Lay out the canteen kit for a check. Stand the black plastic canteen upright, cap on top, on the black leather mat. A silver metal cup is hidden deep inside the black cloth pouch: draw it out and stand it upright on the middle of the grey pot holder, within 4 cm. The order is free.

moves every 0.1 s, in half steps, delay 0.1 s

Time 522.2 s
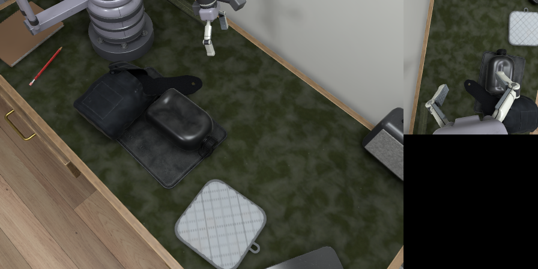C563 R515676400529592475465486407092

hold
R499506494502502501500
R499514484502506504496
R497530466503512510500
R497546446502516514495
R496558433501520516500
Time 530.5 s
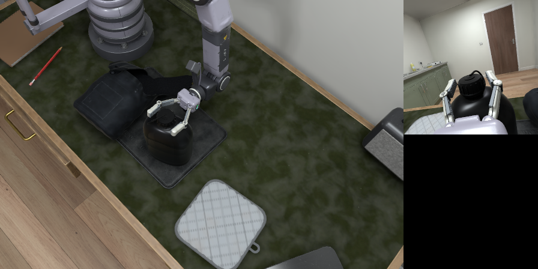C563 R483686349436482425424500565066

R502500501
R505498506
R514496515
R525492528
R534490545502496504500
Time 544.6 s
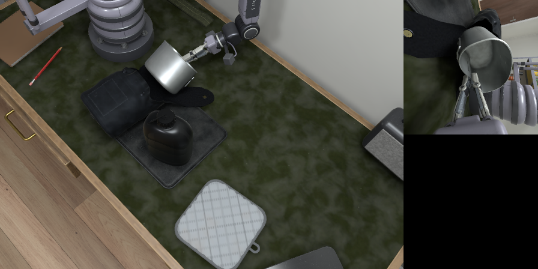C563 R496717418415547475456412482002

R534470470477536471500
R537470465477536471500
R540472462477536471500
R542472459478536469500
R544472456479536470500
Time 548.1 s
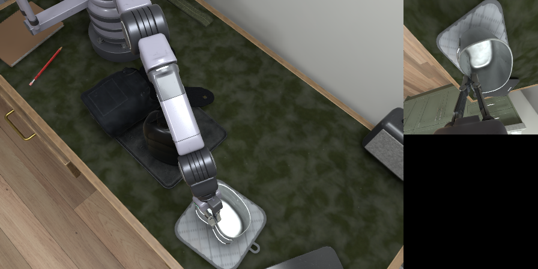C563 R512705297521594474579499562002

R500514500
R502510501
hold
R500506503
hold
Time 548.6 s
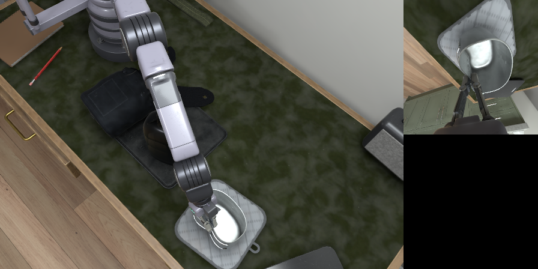C563 R511709296522594473579499561002

hold
R500506503502500501520
hold
hold
hold
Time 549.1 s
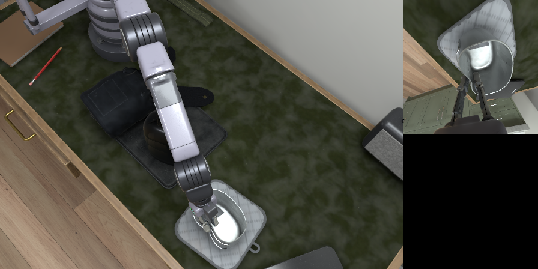C563 R511710296521594474579499561014

hold
hold
R500496500
R500490500
R498476503500500500505
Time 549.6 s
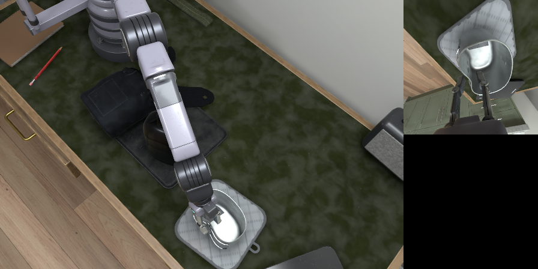C563 R511709296521594474579499561026

R498462506
R494450515500500500530
R487444532
R480442545500500500540
R478442551500500500539
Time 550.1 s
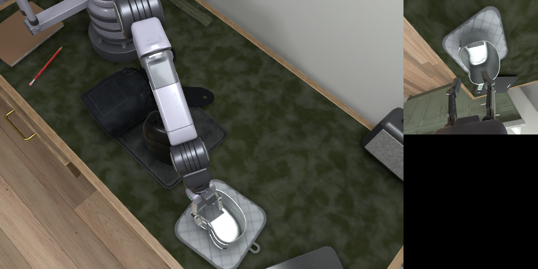C563 R509698301521594474579499561048

R482452546500500500540
R487466532
R492482519
hold
R499498502
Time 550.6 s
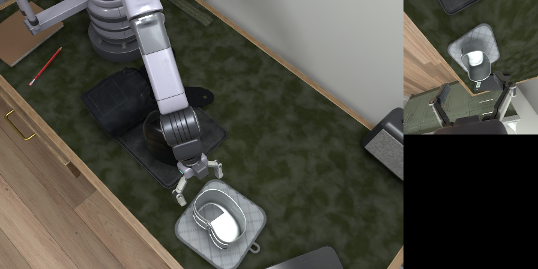C563 R505688310522594473579499561091

hold
hold
hold
hold
hold
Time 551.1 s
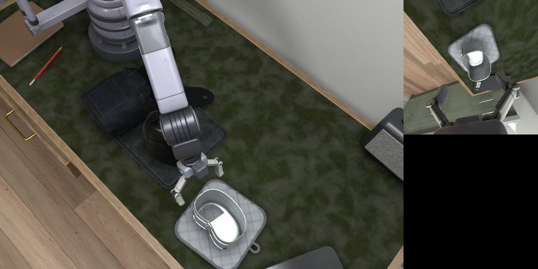C563 R505688310521594474579499561092

hold
hold
hold
hold
hold
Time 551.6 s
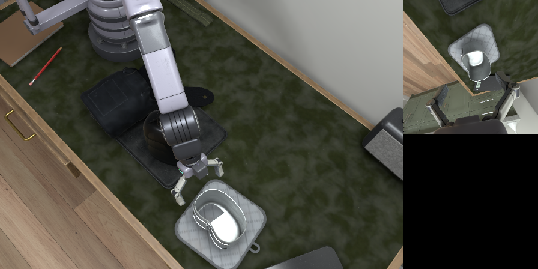C563 R505688310521594474579499561092

done
